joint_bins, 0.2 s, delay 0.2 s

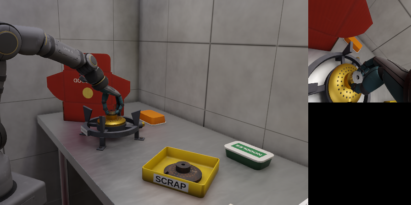R joints 79 11 71 108 -39 41 47, 493 -131 108, -2 1 -100, 82 -57 -2, 26, tips 10 19 104, 17 58 105, 4 56 105. Torso joints 424. Base. Camera -329 -651 386, 90 37 -24, 39 -92 3

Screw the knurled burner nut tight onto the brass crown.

105 144 117 109 121 165 165 33 130 129 128 128 128 128 128 128 128 128 128 128 128
